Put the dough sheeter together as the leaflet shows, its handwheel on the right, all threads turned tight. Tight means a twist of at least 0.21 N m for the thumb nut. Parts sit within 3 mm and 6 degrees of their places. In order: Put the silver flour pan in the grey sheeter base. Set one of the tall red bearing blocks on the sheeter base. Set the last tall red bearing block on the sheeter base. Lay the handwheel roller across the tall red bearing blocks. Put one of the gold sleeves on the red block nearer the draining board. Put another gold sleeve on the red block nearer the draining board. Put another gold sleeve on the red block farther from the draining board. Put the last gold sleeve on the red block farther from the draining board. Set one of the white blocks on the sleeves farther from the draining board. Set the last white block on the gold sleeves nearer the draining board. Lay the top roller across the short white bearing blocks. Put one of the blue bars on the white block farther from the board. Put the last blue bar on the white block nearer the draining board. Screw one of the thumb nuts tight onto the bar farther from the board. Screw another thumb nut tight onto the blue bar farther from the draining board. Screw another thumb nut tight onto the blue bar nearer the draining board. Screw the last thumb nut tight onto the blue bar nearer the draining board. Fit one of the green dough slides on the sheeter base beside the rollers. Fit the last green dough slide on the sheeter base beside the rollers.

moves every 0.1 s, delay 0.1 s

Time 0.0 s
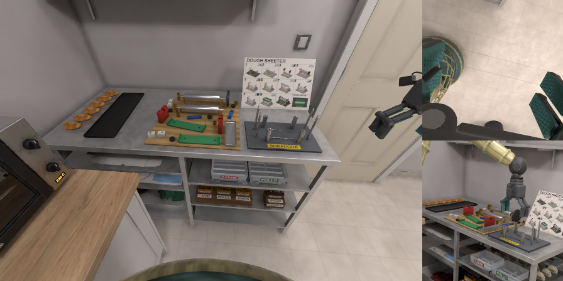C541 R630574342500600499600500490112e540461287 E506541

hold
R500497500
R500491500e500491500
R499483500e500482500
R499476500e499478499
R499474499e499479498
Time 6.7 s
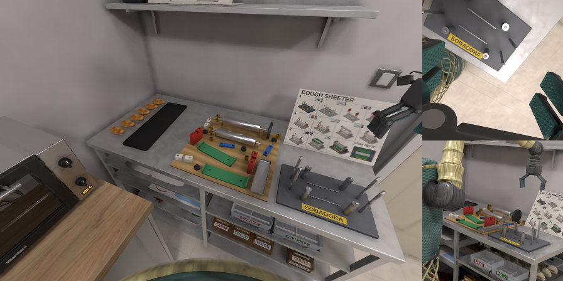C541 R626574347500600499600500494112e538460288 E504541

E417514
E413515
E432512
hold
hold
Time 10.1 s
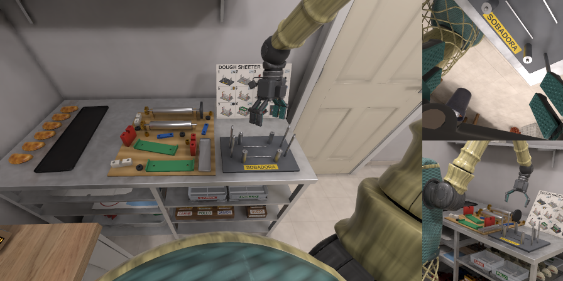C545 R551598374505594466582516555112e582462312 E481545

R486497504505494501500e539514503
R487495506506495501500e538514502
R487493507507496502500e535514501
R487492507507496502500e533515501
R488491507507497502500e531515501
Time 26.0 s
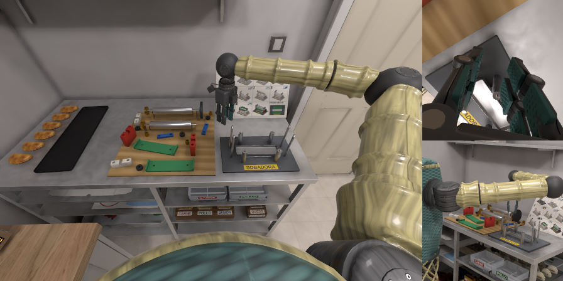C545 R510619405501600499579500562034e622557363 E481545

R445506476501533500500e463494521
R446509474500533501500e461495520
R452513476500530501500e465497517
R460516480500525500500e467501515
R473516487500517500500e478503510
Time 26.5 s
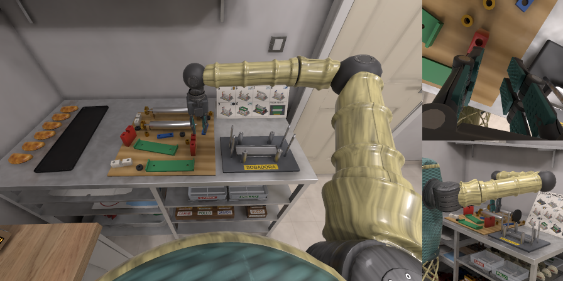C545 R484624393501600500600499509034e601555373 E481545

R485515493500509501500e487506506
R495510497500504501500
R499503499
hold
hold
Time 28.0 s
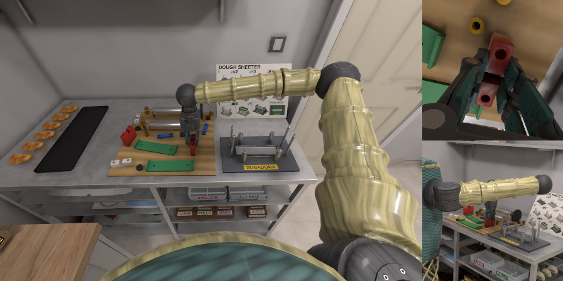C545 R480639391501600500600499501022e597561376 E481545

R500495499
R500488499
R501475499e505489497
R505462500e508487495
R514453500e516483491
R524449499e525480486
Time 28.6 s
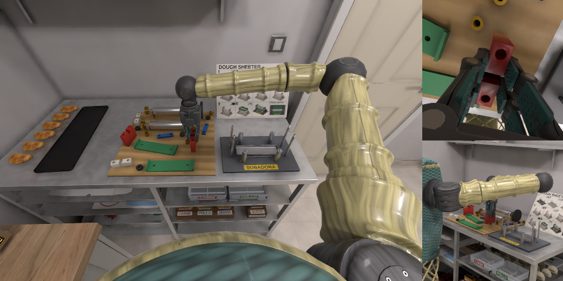C545 R482627391501600500600499501022e601555373 E481545

R535451498e534482481
R544455497e540487477
R551462498499500500500e545492473
R555468498e547497470
R558474497e547503468
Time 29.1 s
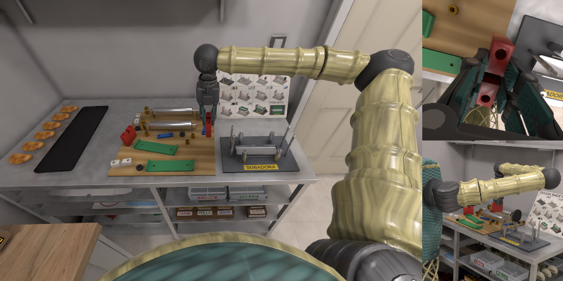C545 R505603390500600500600500501022e624549360 E481545

R560478497500499500500e549506464
R561483497e547509462
R562486496e544513461
R563490496e541516460
R564493497e538518459
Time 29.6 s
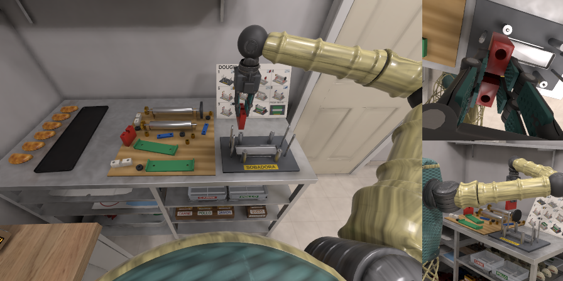C545 R538593388500600500600500502022e649555339 E481545

R564496497499499499500
R563499497
R562503497
R558507496
R548511497
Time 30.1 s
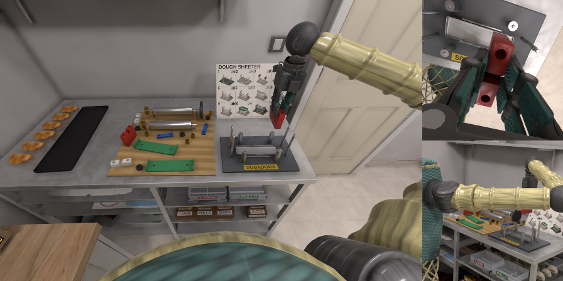C545 R572593387500600500600500503022e667566315 E481545

R537513498
R522513499
R510510499
R502505499
hold
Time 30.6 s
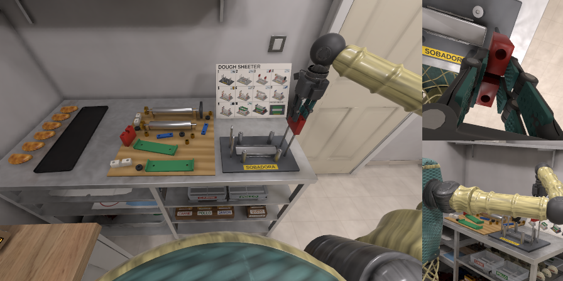C545 R586600386500600499600500503022e671572306 E481545

hold
hold
hold
hold
R501500501
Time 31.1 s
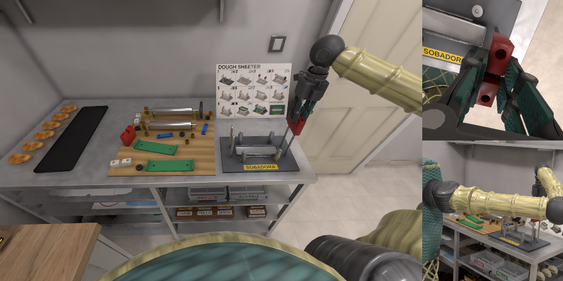C545 R586600386501600499600499503022e672572307 E481545

R501501502501499501500
R499501502
R498502501
R498502500
R498503499
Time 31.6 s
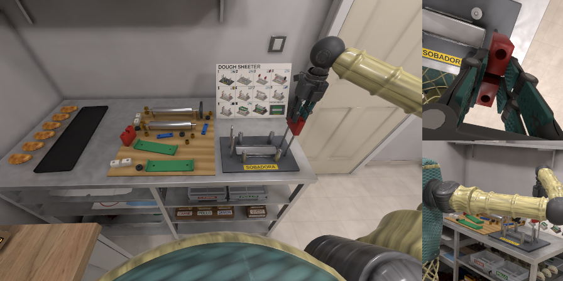C545 R586602387500600500600500504022e671572306 E481545

R499503499
R500503499
R500503500
R499503500
R499503499
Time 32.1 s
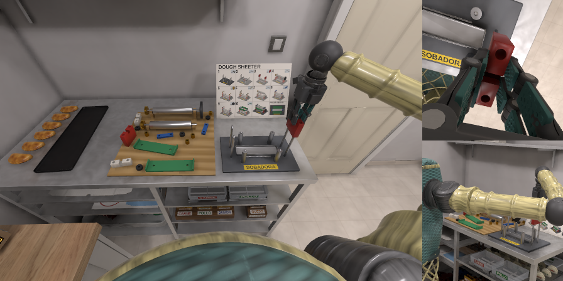C545 R587604387500600500600500504022e672572306 E481545

R499503499
R499502499
hold
hold
hold
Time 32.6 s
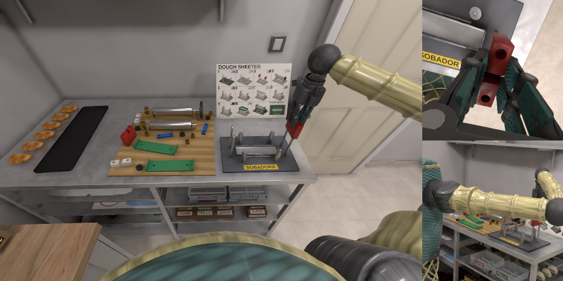C545 R587606387500600500600500504022e672573305 E481545

hold
R499506500
R499515500
R499526499
R500534499
R500539499
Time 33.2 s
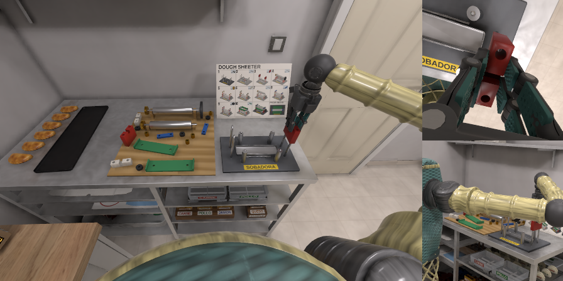C545 R586617387500600500600500504022e673574304 E481545

R500538499
R500536499
R499531499
R499521499
R499511499500500499510
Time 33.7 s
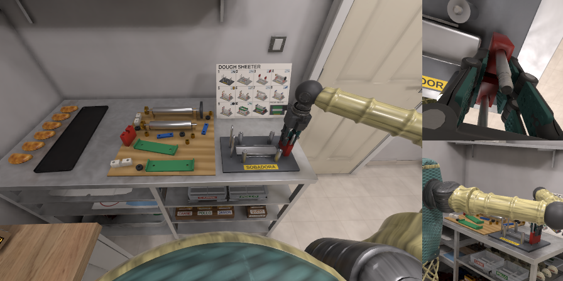C545 R586636387500600500600500504022e673576303 E481545

R500504499500500499507
hold
hold
hold
hold
R499491499
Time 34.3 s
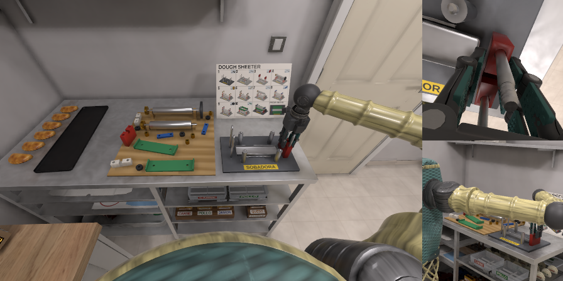C545 R587637387501600500600499504029e673576303 E481545

R499480499
R499464500
R498451500
R496452500
R491460501
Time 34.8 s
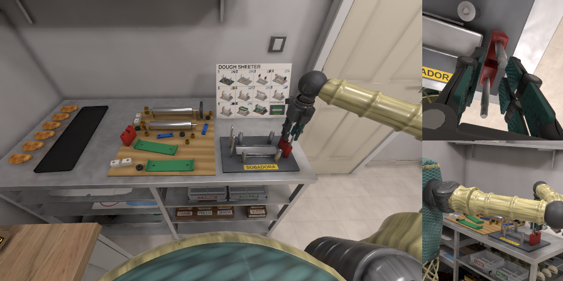C545 R586620387500600500600500504029e672574304 E481545

R476471503
R461480505500501500505
R448488505500502500500e478483541
R440492505500502500500
R436495506500502500500
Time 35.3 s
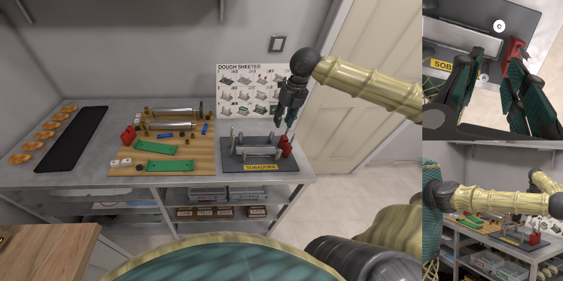C545 R568608389501600500600499502034e663566322 E481545

R436496507500502500500
R437499506500502500500
R438500506500502501500e460483543
R438501506500502501500e457488542
R437502506500502501500e454486540
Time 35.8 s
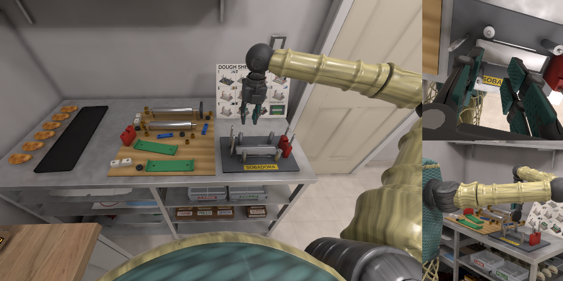C545 R533607392501600500600499498034e641555348 E481545

R437503506500502501500e451487538
R438503506501502500500e451490535
R438504506501502500500e448491533
R438505507501502501500e446492530
R438506507501502501500e446494527
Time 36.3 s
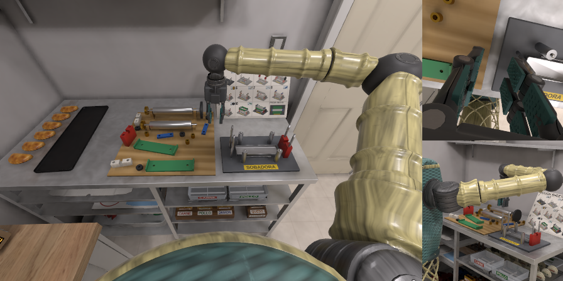C545 R499609395501600500600499494034e612549367 E481545

R438506507501502501500e445496524
R438506507500502501500e444497521
R438507507500502501500e441500519
R438507507501502501500e442501516
R439508507501502500500e441502513
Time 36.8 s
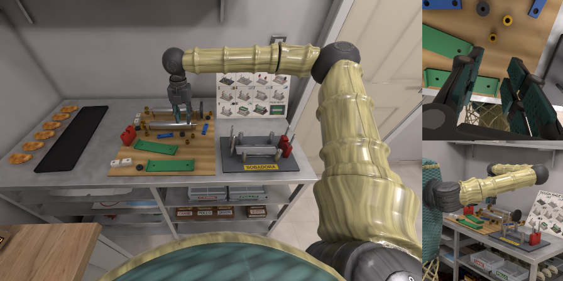C545 R465613399501600499600499491034e579548379 E481545

R439508507501502500500e440503510
R439509507501502501500e440504507
R439510507501502501500e440506504
R440511507501502501500e440507501
R440512508502502501500e440509498
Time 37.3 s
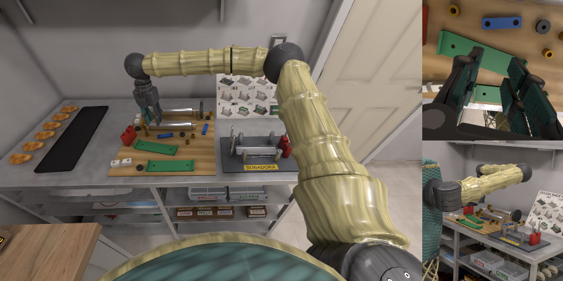C545 R431618402501600499599499487034e545552382 E481545

R440513508502502501500e440511495
R443515507501502501500e443511492
R450516507e447513491
R465515505e464511492
R481513503502501501500e480509496
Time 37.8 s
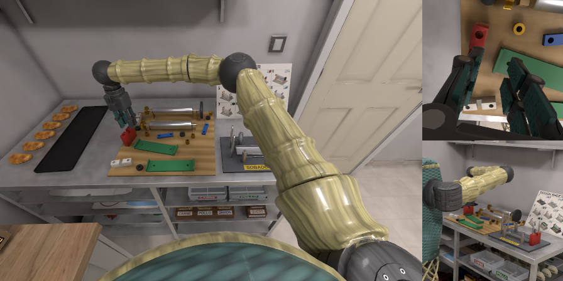C545 R400626404501600499599499484034e516558378 E481545

R494506503
hold
R500500501500500500500
hold
hold
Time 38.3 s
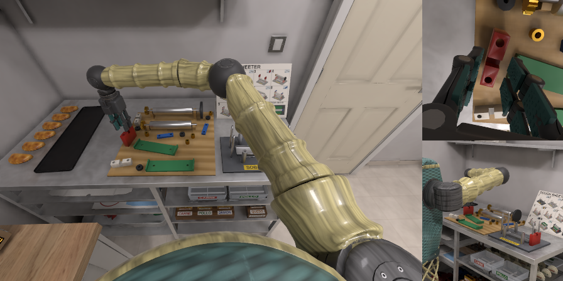C545 R397629405500600500599500483034e513559378 E481545

hold
hold
R501500501
R501500501
R501499500
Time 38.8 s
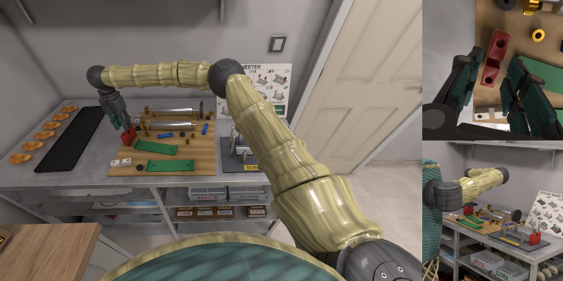C545 R397629406500600500599500483034e514559378 E481545

hold
hold
hold
R501506500
R501513501
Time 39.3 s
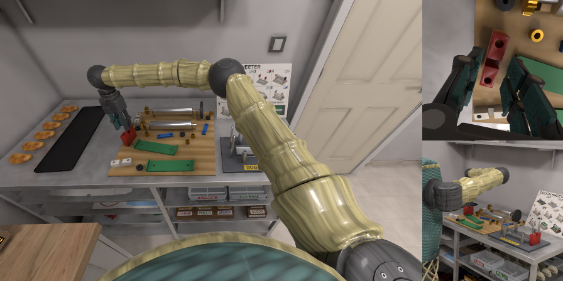C545 R398630406500600500599500483034e514560378 E481545

R501518501500499500500
R500520500
R500517499e500511501
R500511500500500500478e499510501
R500506500
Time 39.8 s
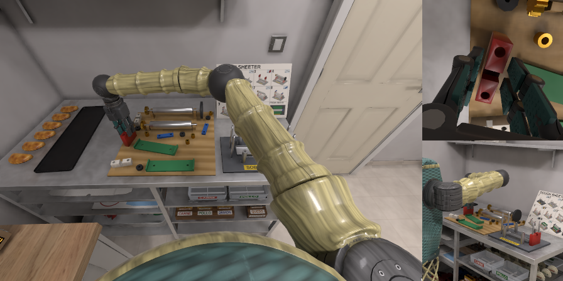C545 R398639406500600500599500484030e514564378 E481545

hold
hold
R500500499
R501493499
R504485499
R514476497
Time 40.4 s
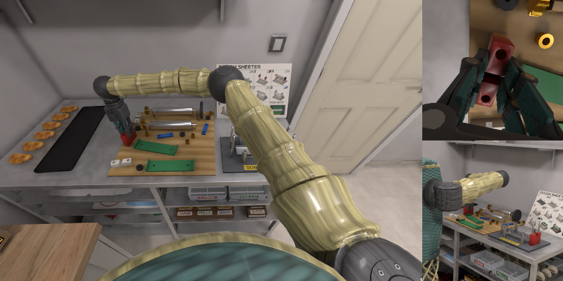C545 R398637406500600500599500484022e515563378 E481545

R527472495500499500500e531482506
R542470494500498500500e545484509
R553471492500498500500e557482508
R557473490499498500500e561480505
R559475489499497499500e561483502
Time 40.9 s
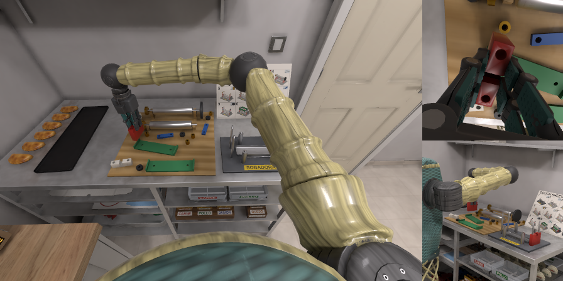C545 R418623402500600501599501487022e540552382 E481545

R559476490499497499500e558487500
R559478490499497499500e559489497
R560479490499497499500e559490494
R560479490499497500500e560492491
R560480489499498500500e559493488
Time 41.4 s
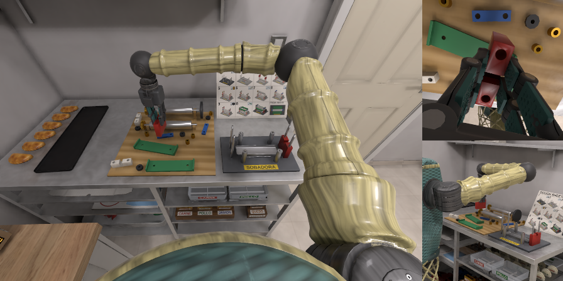C545 R451612397500600501600500492022e573547380 E481545

R561481489499498499500e558494485
R561481490499497499500e558495482
R560482489499497499500e559497479
R561484489500497499500e558499476
R561485490500497499500e557503474
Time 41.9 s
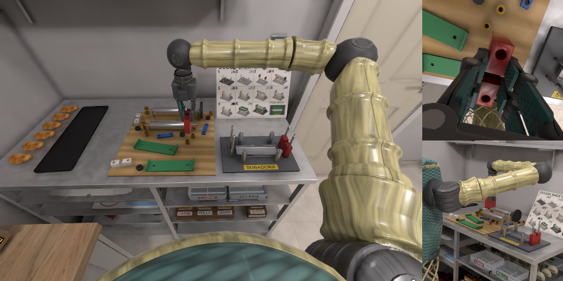C545 R484602391500600500600500497022e606545369 E481545

R561486490499497500500e556506471
R561488489499498500500e555508468
R558493489500498499500e550510468
R551497491500498499500e542510470
R535503494499498499500e529511479
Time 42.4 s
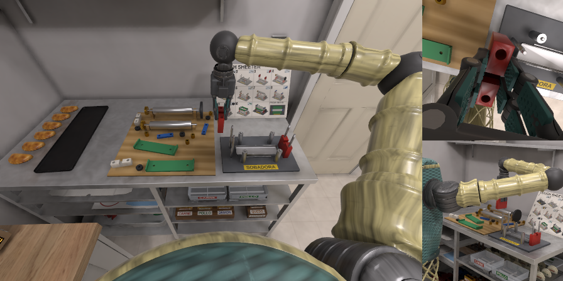C545 R516598386500600501600500502022e634550352 E481545

R520506496e516508488
R508504498
hold
hold
R499499500
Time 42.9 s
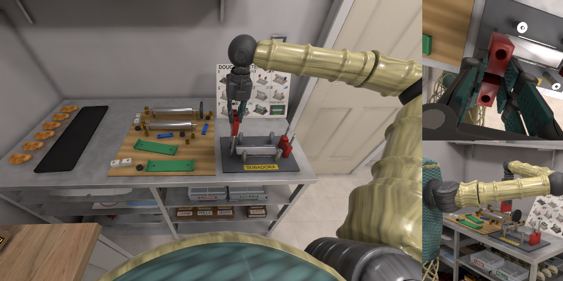C545 R524599385501600500600499504022e639552349 E481545

hold
hold
R499499499
R498499499
hold
